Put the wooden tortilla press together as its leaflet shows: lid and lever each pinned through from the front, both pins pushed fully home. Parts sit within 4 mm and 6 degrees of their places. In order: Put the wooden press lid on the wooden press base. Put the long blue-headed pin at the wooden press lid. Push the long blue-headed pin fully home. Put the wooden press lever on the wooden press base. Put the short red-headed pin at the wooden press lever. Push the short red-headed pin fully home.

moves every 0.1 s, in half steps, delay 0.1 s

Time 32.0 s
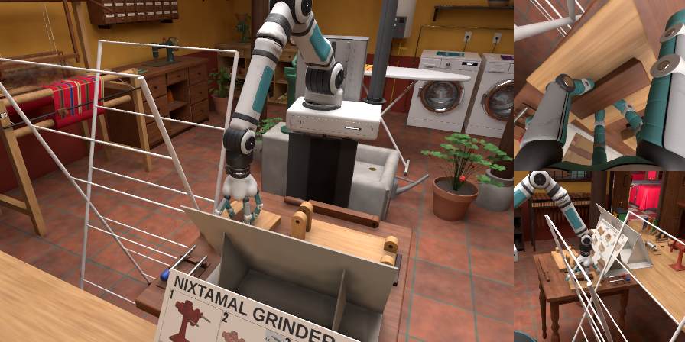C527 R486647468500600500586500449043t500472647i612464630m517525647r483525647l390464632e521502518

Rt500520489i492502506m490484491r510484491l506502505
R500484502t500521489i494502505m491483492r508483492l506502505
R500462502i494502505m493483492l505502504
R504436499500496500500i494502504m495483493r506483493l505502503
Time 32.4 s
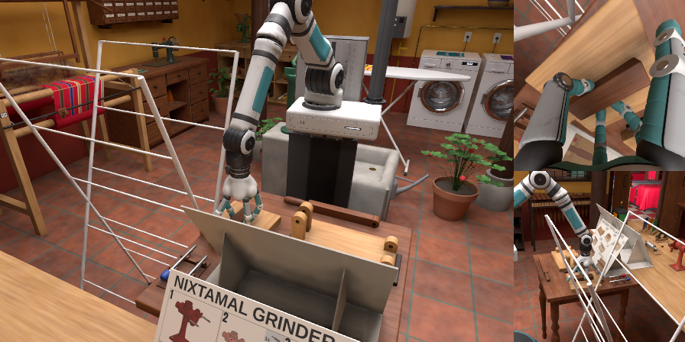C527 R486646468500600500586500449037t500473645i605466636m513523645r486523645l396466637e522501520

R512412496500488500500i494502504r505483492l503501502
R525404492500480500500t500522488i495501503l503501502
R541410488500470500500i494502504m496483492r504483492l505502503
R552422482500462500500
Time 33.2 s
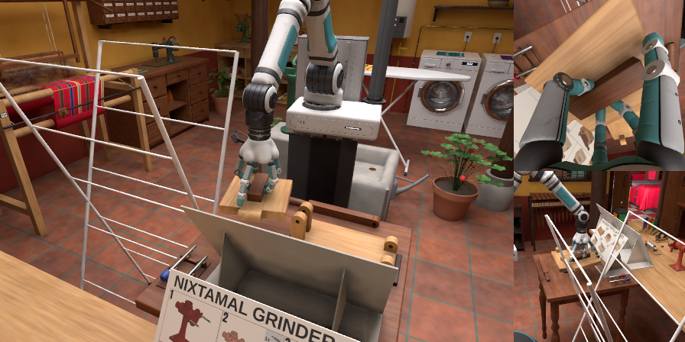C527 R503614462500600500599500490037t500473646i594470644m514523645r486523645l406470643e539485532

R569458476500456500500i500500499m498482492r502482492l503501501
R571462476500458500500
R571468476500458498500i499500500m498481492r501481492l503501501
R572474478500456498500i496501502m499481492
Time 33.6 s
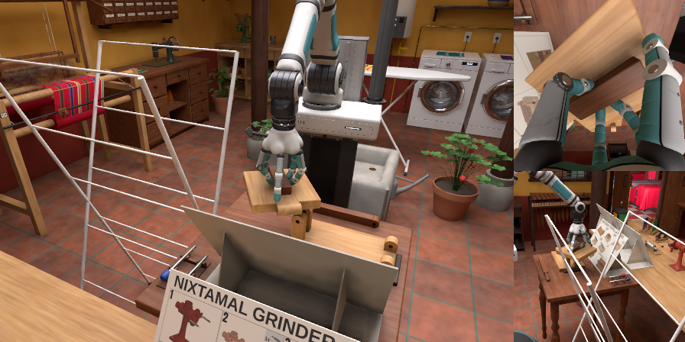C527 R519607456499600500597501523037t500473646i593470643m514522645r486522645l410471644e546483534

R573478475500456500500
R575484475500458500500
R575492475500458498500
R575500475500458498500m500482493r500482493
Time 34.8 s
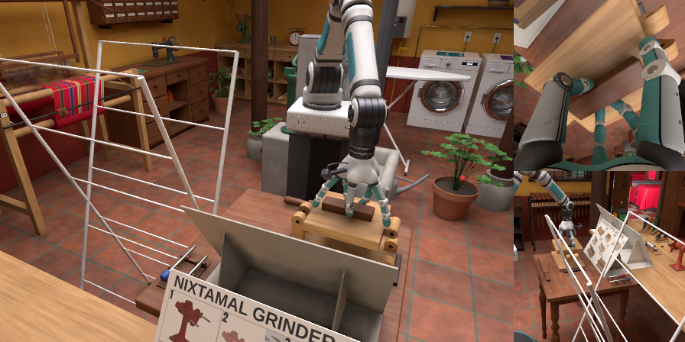C527 R562623441500600501544499590037t500472646i589471645m514522646r485522645l411471645e560493516

R500526502
R498512502m503482493r497482493
hold
hold
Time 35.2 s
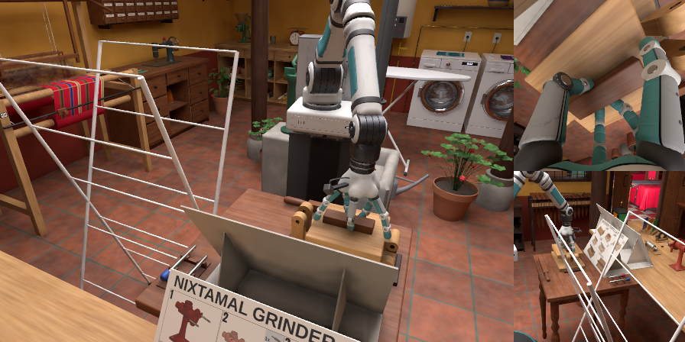C527 R562629441500600500543500590037t500472646i589471645m514521645r485521645l411471645e560495514

Rt500524487m504482494r496482494
hold
hold
R498502502
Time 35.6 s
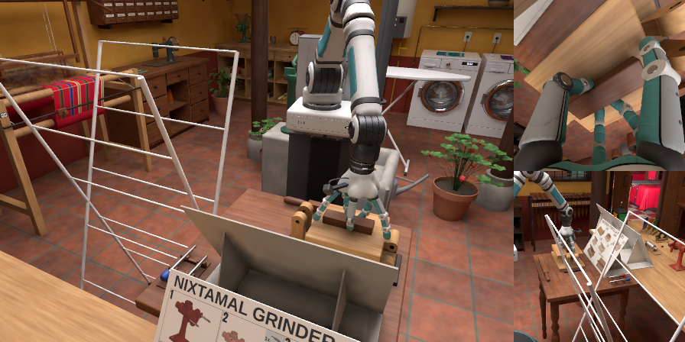C527 R562629441500600500543500590038t500472646i589471645m515521646r485521646l411471645e560495514

R494508503498500502500
R494508503m504482493r496482493
R496506503
R498504502
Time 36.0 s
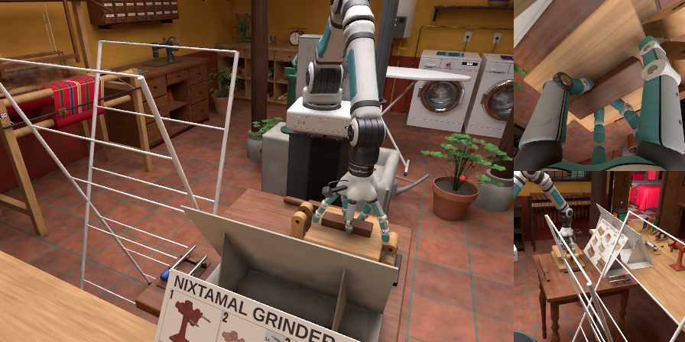C527 R561632441499600500543501590038t500472646i589471645m516521646r484521646l411471645e560496513

R499502504
R499500506
R501500506
R501500506
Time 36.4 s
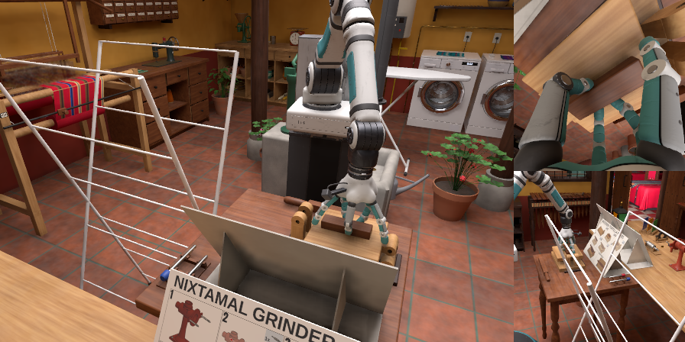C527 R561633441499600499543501590038t500471646i589471645m516521646r484521645l411471645e560497512

R501502506t500524486m504481493r496483494
R501508504
R500514500
R500516498
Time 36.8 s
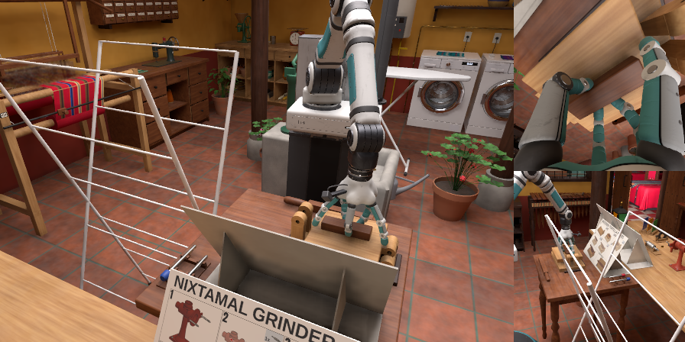C527 R562636442499600500543501590039t500471646i589471645m517521646r483521646l411471645e560498511

R498514500
R498510502
R498506502
hold
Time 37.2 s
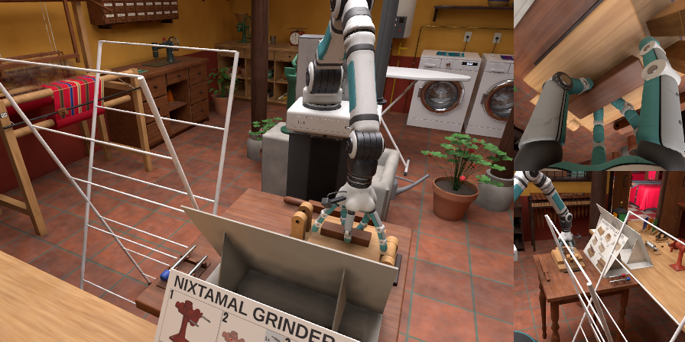C527 R562639441499600500543501590039t500471646i589471645m517520646r483520646l411471645e560500509

R498498502
Rm503484494
hold
hold
R498494502
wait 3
R500498502t500516492m501490497r502493497
Rt500503499m500498500r500498500
R498498502500500500500t500499500m500501500r499500500
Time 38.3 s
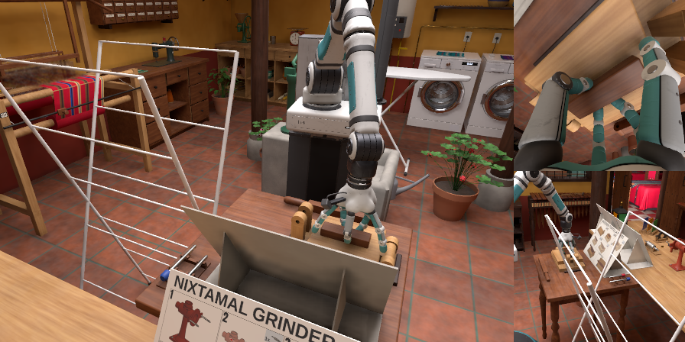C527 R562639441499600500543500590041t500469647i589471645m517521646r483521646l411471645e560500508

Rm501500500r498500500
Rt500500499m501500500r498500500
Rt500500499m502500500r498500500
Rt500499500m502501500r498501500
Rt500499500m502501499
Rr499501499
hold
Rt500501500r500499500
Ri504499498m500501501r500501501l496499498
R498490502i513496492m500502501r500502501l486495492
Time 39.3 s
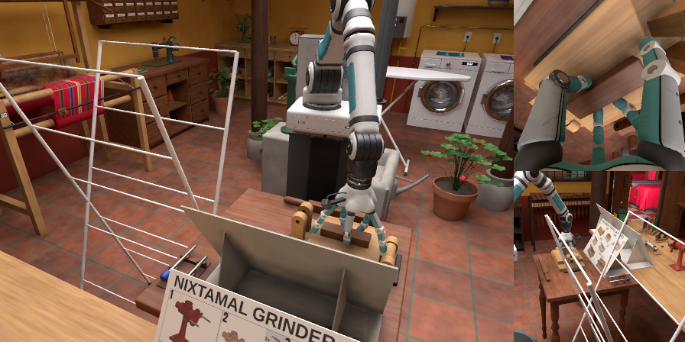C527 R562640441499600500543500590046t500467646i589471645m520523645r480523646l411471645e560500508

R498468502498500500500i513496492l486495492
R488446498496504501500i511496493
R466430491494514499500t500499500i507498495r500501500l494498496
R445426484491524495500i507498495m500501500r500501500l494498495
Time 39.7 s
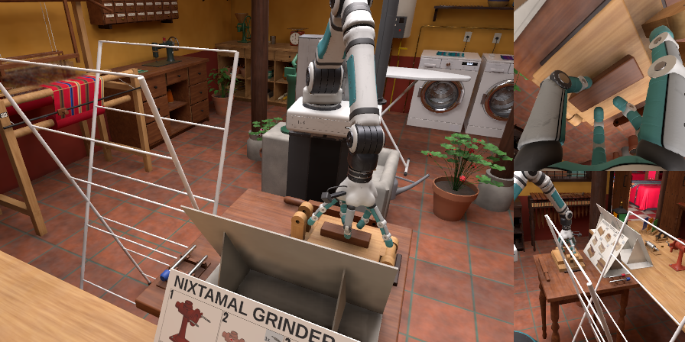C527 R560631440498600498545503589047t500468646i603467637m519525646r481525646l397466637e558495514

R428428478489530493500i507498494r500501500l493498494
R418436477489534493500i506498495r500501500l494498495
R414442478491536493500i505498496m500501500l495499496
R412446480491536493500
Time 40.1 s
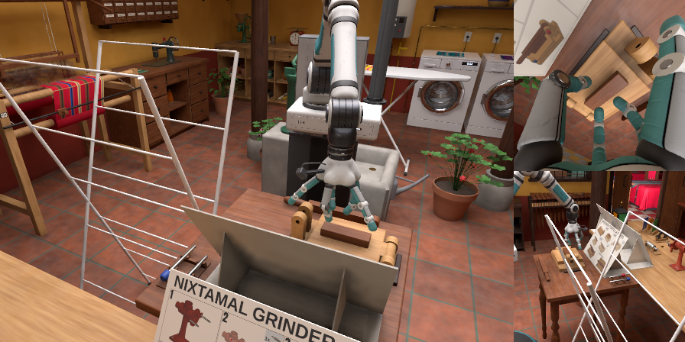C527 R543617435502599490566506575049t500467646i610464631m519526646r481526646l389464631e551490521

R410446480491536491500l499500499
R409446485493534491500
R409442489494530489500
R412438490496526488500
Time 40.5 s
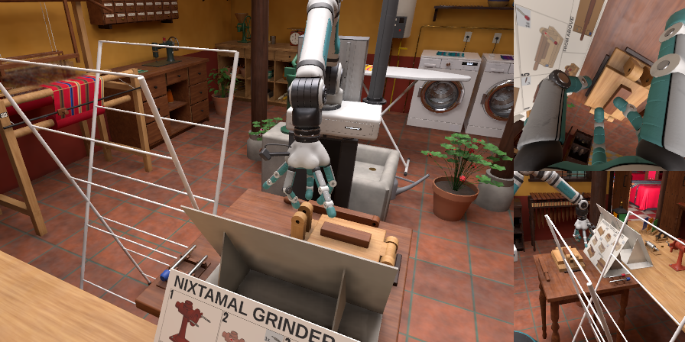C527 R524605431505598483584505555049t500467646i613463629m519526646r481526646l388464630e544489525

R414436490498520486500
R415436488498512486500
R411444484499504490500
R406458479501498496500
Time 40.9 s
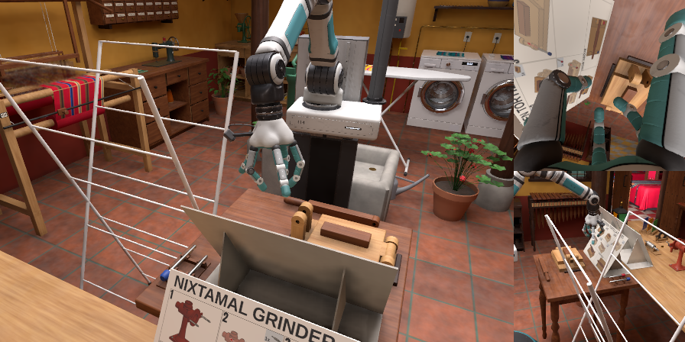C527 R505591428513597480590497543049t500467646i613463629m519526646r481526646l387464629e535491525

R404476477502498500500
R400494480503502506500
R398508482503506510500
R399520486504510512500
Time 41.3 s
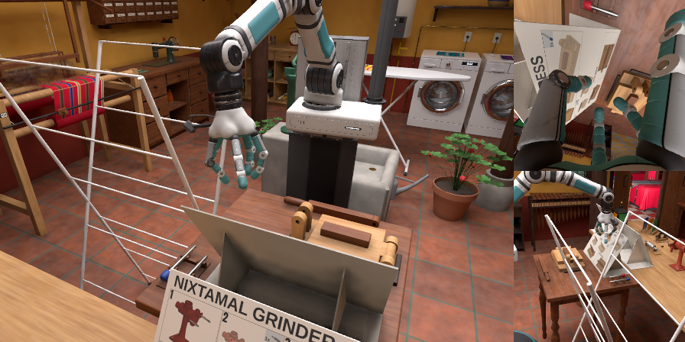C527 R483587423512598482590497543049t500467646i613463629m519526646r481526646l387464629e525501517

R400528492506516513500
R402534496506520513500
R407540499506524513500
R411548503506530513500
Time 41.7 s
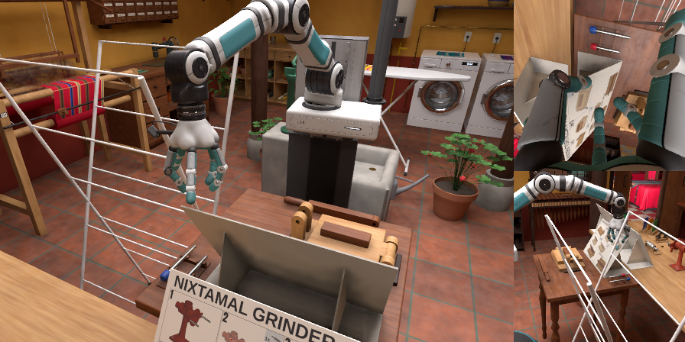C527 R460594421501599487595503531049t500467646i613463629m519526646r481526646l387464629e516514511

R416558506506536511500
R428566508507542509500
R445576510509548505500
R467584511510552501500
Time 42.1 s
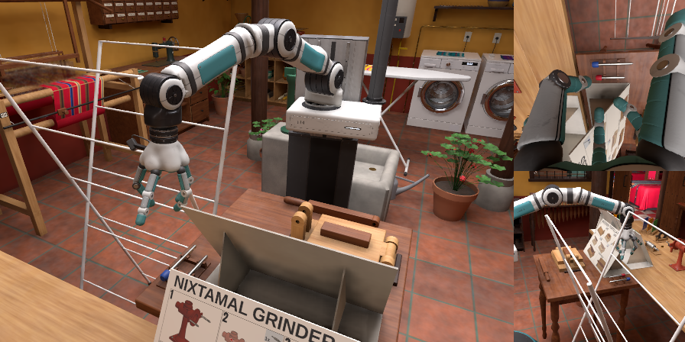C527 R442608422492600494600508503049t500467646i613463629m519526646r481526646l387464629e508531506

R495592511512550498500
R515594508512544496500
R531592504509536495500
R533584505509526493500
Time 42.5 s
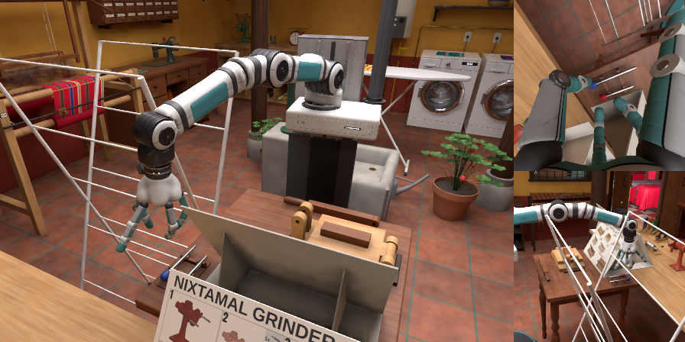C527 R442629424495600505594507468049t500467646i613463629m519526646r481526646l387464629e506549501

R527570504505516495500
R519554505504510497500
R511534505
R505520503
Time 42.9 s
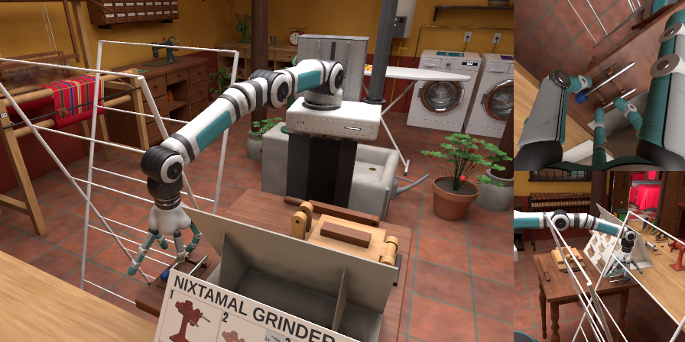C527 R447643425499599510590505457049t500467646i613463629m519526646r481526646l387464629e506559499

hold
R503500504
hold
hold
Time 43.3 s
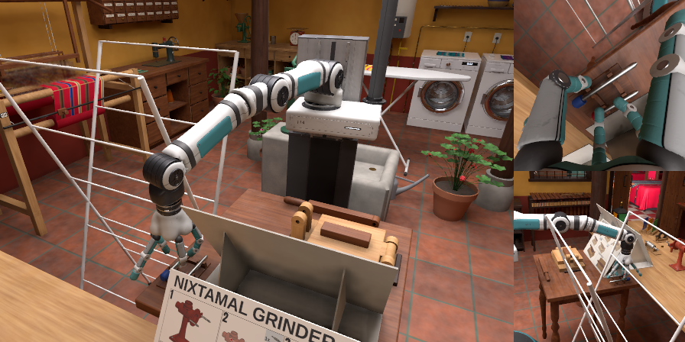C527 R447645425499599510590505457049t500467646i613463629m519526646r481526646l387464629e506559499

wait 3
R503496504
hold
hold
R503504506497500496500
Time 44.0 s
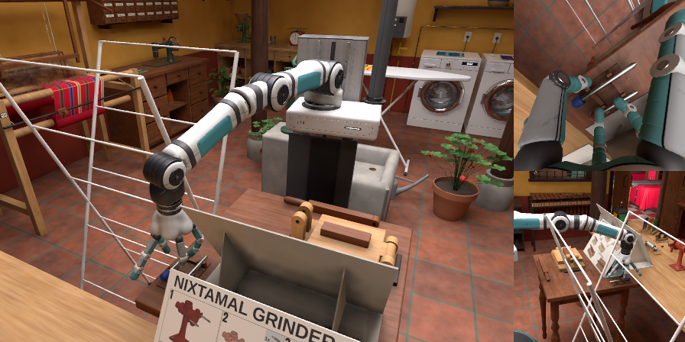C527 R447645425499599510590505457049t500467646i613463629m519526646r481526646l387464629e506559499

R503508506497500494500t500504500m498498500r502497500
R501510506497500496500t500507500m496495500r505494500
R501512506497500496500t500510500m494492500r506492500
R501512508t500511500m494492500r507491500
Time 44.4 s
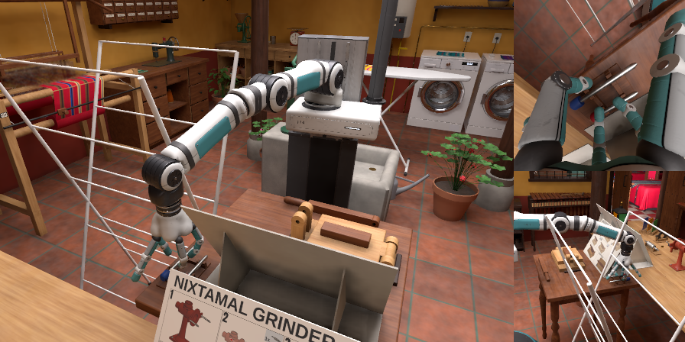C527 R448647426502600508590502457041t500472646i613463629m517524646r483523647l387464629e505560500

R501512506500500498500t500503500m499498500r501499500
R503512504500500498500t500506497i499500501m497496498r504495497l502500502
R503512506t500501500i500500499m500500501r501499500l500499500
R503510506t500503501m498498501r502497501
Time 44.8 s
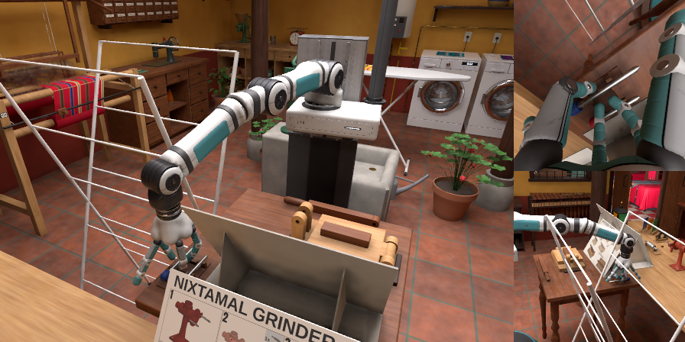C527 R448651426504600508590500457025t500480645i612463630m513518645r488517645l388464630e505563500

R503508504i501500499m498498501l499500499
Rt500501499m498498499r501499499
Rt500511494i501500499m494491495r506491495l502501502
Rt500500501i504499496m499498500r500499500l499500499
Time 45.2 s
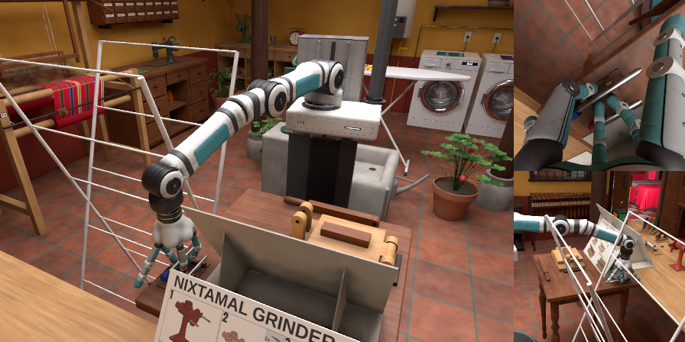C527 R448652426504600508590500457021t500482646i610464632m511516646r489515646l388464630e505564500

Rt500498502
Ri504499497m502503502r498503502
Ri504499496m501501501r499502501
Rt500501500i502499498m499499500r501500500
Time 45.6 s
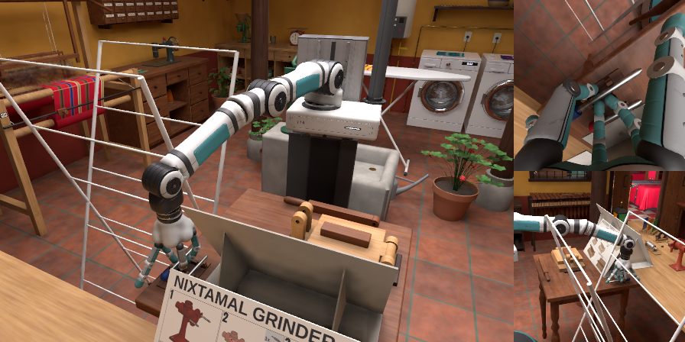C527 R448652426504600508590500457019t500483646i611464631m510514646r490514646l389464631e505564500

Rt500505500m497497500r503497500
Rm497496500
Rt500505500m497496500r503496500
Rt500505500m497496500r503496500
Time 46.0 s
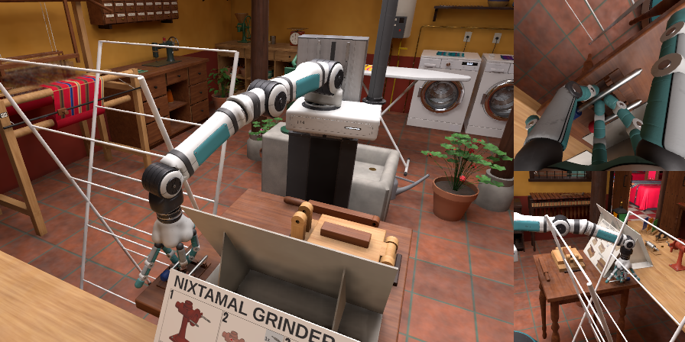C527 R448652426504600508590500457012t500487647i613463629m508512647r492512646l389464631e505564500

Rt500500499m497496500r503496500
Rt500503498m498498498r501498498
Rt500508495i498501502m496494495r504494495l501500500
Rt500514492i494502505m494492493r506492493l504501503
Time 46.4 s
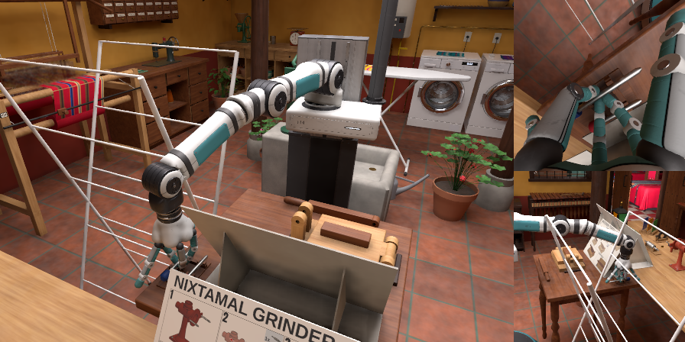C527 R448652426504600508590500457009t500487647i613463629m507510647r493510647l389464631e505564500

Rt500514492i493502506m494491494r506491494l506502505
R501498504i494502505l505502504
R495498507500500502500t500512493i494502505l503501502
R489498510503500506500i494502505l502500501
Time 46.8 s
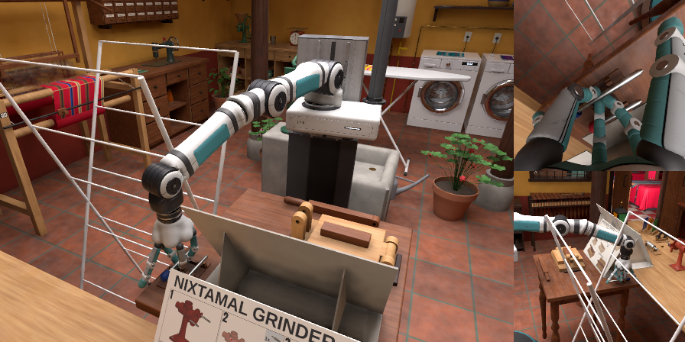C527 R448652426504600508590500457007t500489646i606466635m507510646r493510646l399467639e505564500

R485496510503500508500i494502504
R483498510503500508500
R483498510503500508500
R489496510503500506500i495502503l496499498
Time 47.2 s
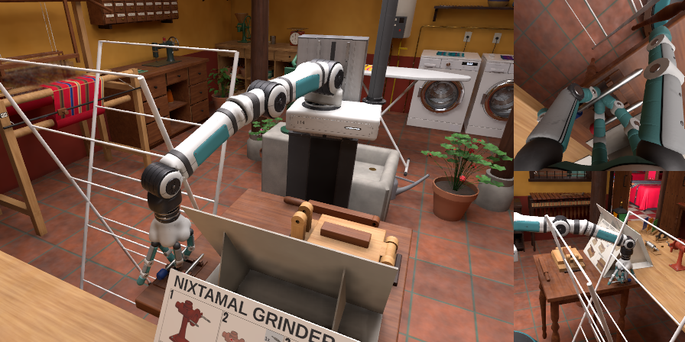C527 R444653428498599511590506457007t500489646i599468640m507510646r494510646l404468642e505565501

R495490507501500504500i494502504
R501482504
R503468504
R505456503500502500500i499500500l501501501
